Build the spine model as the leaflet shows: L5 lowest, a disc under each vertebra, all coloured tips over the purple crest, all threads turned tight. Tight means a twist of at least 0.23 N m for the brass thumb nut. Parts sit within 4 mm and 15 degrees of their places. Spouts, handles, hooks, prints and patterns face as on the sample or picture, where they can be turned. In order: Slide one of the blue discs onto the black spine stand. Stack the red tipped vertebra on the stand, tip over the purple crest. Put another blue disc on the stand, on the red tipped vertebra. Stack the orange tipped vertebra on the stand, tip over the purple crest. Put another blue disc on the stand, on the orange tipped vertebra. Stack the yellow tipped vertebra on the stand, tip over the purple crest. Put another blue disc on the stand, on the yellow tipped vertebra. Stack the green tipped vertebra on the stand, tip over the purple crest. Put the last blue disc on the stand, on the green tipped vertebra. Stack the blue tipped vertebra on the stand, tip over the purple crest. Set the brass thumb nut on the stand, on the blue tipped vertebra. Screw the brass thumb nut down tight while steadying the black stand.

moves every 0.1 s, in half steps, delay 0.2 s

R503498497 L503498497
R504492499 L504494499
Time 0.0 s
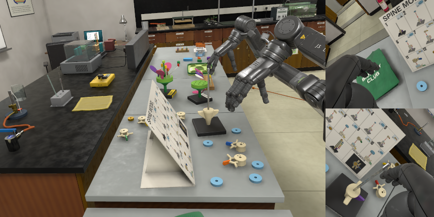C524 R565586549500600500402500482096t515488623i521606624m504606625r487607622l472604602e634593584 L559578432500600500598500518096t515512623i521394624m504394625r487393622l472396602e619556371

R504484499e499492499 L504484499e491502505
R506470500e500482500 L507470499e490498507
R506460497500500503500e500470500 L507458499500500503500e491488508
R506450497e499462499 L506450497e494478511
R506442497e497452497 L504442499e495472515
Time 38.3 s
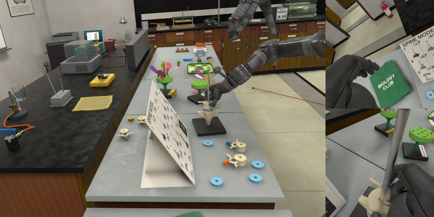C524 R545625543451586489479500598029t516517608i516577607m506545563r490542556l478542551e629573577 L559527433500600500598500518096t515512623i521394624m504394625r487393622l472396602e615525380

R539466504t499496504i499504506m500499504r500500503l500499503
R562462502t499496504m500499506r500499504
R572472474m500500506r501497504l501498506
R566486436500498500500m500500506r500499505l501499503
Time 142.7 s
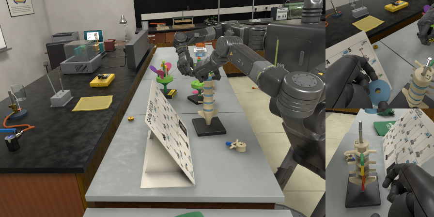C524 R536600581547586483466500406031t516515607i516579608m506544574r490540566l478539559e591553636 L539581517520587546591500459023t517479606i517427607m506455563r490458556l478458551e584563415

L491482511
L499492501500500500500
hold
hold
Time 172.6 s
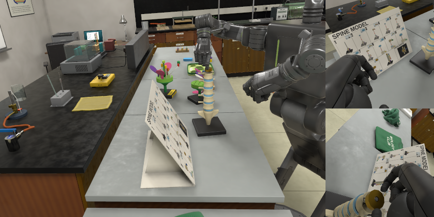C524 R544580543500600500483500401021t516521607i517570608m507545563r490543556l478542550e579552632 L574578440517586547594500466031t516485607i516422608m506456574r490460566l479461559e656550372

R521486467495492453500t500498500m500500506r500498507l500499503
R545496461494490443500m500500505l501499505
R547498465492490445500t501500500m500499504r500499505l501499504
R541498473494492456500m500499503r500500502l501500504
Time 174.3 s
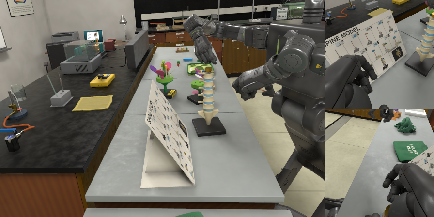C524 R557575544549587489478500403030t516515607i516579608m507543574r490540566l479539560e585552635 L565578450523586545588500453031t516485607i516422608m506456574r490460566l479461559e633551371

B500499426
B500499430
B499500437
B499500447
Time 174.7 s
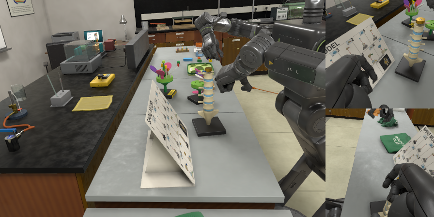C524 R567575560545587478457500410030t516515607i516579608m507543574r490540566l479539560e614552643 L554578466533586538576500435031t516485607i516422608m506456574r490460566l479461559e604550374

B500500458
B501500472
B500500487
hold
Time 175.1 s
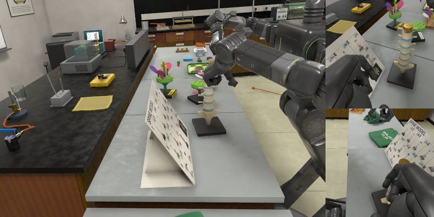C524 R576575570541587472444500417030t516515607i516579608m507543574r490540566l479539560e632552644 L549578479538586533565500424031t516485607i516422608m506456574r490460566l479461559e587550379

hold
hold
hold
hold
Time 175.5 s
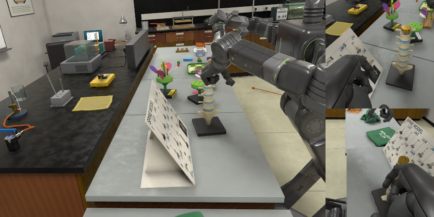C524 R576575571541586471443500418030t516515607i516579608m507543574r490540566l479539560e633552644 L549578480538586533565500424031t516485607i516422608m506456574r490460566l479461559e586550380

R488498487503490503500t500501500i500498500 L496512507t500499499i500501499
R474496472505478509500i500499500 L492528518500498500500t501493499i501507500
R460494460508464517500t500503500i500496499m500500499r500500499l500500499 L488552531500496500500t501492500i501505500
R452494454511454523500t500501499i500499499m500501500r499500500l500499500 L480570540500494500500t500497499i500503499r500500499
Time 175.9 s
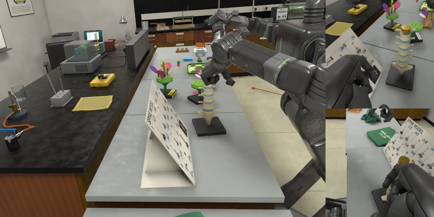C524 R574575568541588476449500414029t516516607i516578608m507543574r490540566l479539560e626552644 L549580481538586533565500424028t516483607i516424608m506456574r490460566l479461559e585551380

R452494452510448526500t500502499i500497499r499500500l500500501 L478582550500492500500t500501500i500502500r499500500
R455494452508444526500t501506499i501494499m500500499r500500498l500500499 L477588554500488500500t500499500i500505500
R458496455505444528500t500502500i500499500m500499500r501500500l500501500 L478590556500488500500r500500501e453524538
R461494455502444528500i500501501m500500501 L480590557501488501500t500496500
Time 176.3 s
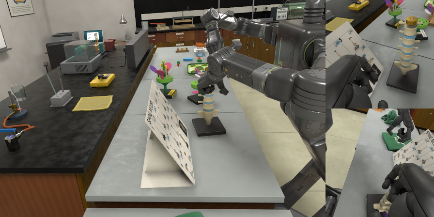C524 R565574561532594492477500403026t516518606i516575607m507544574r489540566l479539560e604551638 L545594490537586534568500427022t516479606i517428607m506456574r490460566l478461559e577556386

R460494458499446528500t500498500r500500501l500500501e422492455 L478590556500488503500t500498499i500502499r500499500
R459494456496446528500e429494454 L481590556500486503500t501495498i501505498m500500498r500500498l501500498
R454500450492448527500 L478590556501486501500t501500500i500500501m500500501r500500499l501500500
R454508447492454524500 L478592556500488500500t500498500i500502500m500501500
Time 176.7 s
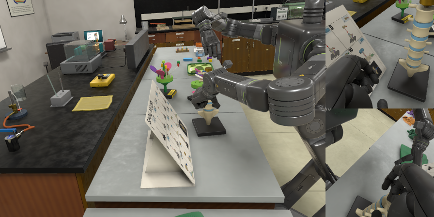C524 R555574551511599502522500402025t516519606i517574608m507544575r490540566l478539560e587550628 L539615503534586537575500433015t517475606i517433607m506456573r490460566l479461559e568563395

R466520461495470515500 L478588556499488501500t500500501i499498501m500500501r500500501l500500501
R481528477 L480590557499488501500
R493522493 L485588560501488501500
L494582563501490501500i500499500
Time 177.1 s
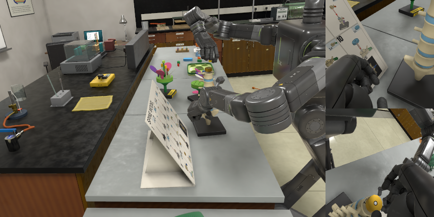C524 R546578543500600500543500410025t516519606i517574608m507544575r490540566l478539560e578552620 L534634514531586540580499439014t517474606i517433608m506457574r490460566l479461559e561575407

R504500502 L513566564
L528546562
L530532546
L522522529
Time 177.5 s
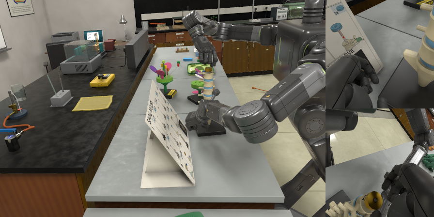C524 R546579543500600500543500410025t516519606i517574608m507544575r490540566l478539560e578553620 L535647526529586541582500443014t517474606i517432608m506457574r490460566l479461559e561589419

L511512512e500510514
hold
hold
hold
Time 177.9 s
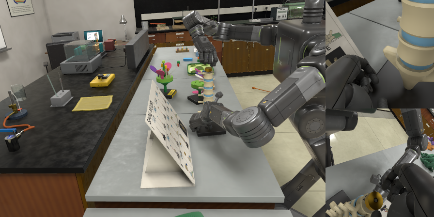C524 R546579543500600500543500410025t516519606i517574608m507544575r490540566l478539560e578553620 L539652532529586541582500443014t517474606i517432608m506457574r490460566l479461559e561593422

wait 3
R504496499 L503498500
hold
R503498497
hold
